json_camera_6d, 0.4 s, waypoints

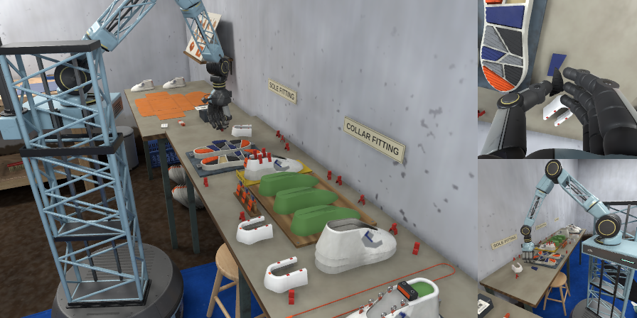R -84 -173 1783, 4 90 44, -59 -34 73, 20, tips 0 -22 175, 30 18 177, 0 22 178, -30 18 177. Base. Camera 717, -3 -90 -44
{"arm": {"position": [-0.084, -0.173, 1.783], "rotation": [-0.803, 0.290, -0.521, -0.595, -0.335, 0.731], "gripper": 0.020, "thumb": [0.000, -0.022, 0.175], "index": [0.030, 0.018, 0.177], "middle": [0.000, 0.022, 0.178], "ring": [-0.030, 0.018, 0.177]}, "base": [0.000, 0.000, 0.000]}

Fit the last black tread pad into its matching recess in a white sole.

{"arm": {"position": [-0.133, -0.119, 1.698], "rotation": [-0.937, 0.176, -0.303, -0.350, -0.406, 0.844], "gripper": 0.005, "thumb": [0.000, -0.018, 0.174], "index": [0.030, 0.018, 0.177], "middle": [0.000, 0.016, 0.177], "ring": [-0.030, 0.017, 0.177]}, "base": [0.000, 0.000, 0.000]}
